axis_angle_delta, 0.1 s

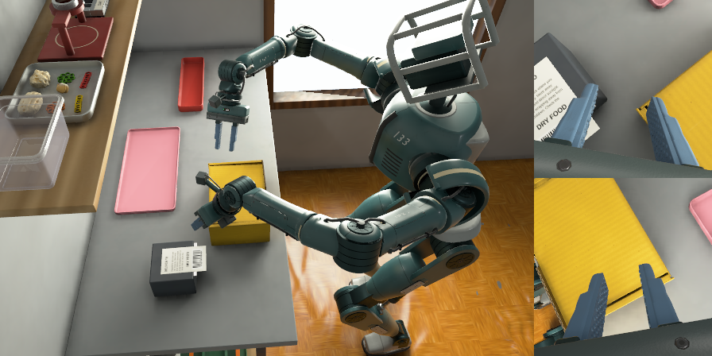R 557 -110 178, 17 51 -84, 95 -30 1, 31. L 621 117 131, 47 -28 -84, -75 -63 -21, 47. Base. Camera 530 865 1117, -6 -67 -74, -100 9 0

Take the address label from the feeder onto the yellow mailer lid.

right position: 0.0 0.0 0.0; rotation: -0.71 0.61 -0.36 0.3
left position: -0.5 1.7 0.2; rotation: 0.31 -0.59 -0.75 9.4
base: 0.0 0.0 0.0
